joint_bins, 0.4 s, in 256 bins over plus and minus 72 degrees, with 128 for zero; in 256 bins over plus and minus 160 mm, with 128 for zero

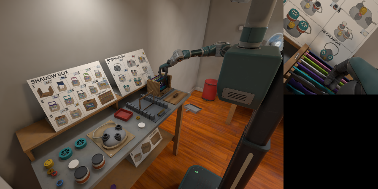R joints 77 64 -85 110 -133 61 -121, 579 -238 1001, 7 -1 -100, 100 -3 7, 14, tips 15 34 124, 24 64 126, 7 62 125, -10 41 59, -21 40 54. Torso joints 754. Base. Camera 24 702 1447, 56 -66 -50, -77 -63 -4

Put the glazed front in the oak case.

128 121 131 141 113 138 146 35 128 128 128 128 124 127 127 126 128 128 128 129 128 129 131 128 128 128 128
